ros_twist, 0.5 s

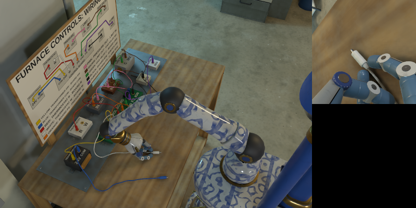R 443 37 857, -63 -31 -71, 65 30 -70, 23, tips 0 29 103, 14 6 146, -13 6 146. Base. Camera 138 685 2071, 26 -58 -77, -91 -41 1

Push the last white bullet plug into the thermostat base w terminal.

twist: {linear: {x: -0.001, y: 0.000, z: -0.003}, angular: {x: 0.00, y: 0.00, z: -0.01}}
gripper: {position: 0.007}
thumb: {thumb_x: 0.000, thumb_y: 0.000, thumb_z: 0.000}
index: {index_x: -0.044, index_y: -0.019, index_z: -0.024}
middle: {middle_x: 0.041, middle_y: -0.018, middle_z: -0.026}
cmd_vel: {linear: {x: 0.000, y: 0.000}, angular: {z: 0.000}}
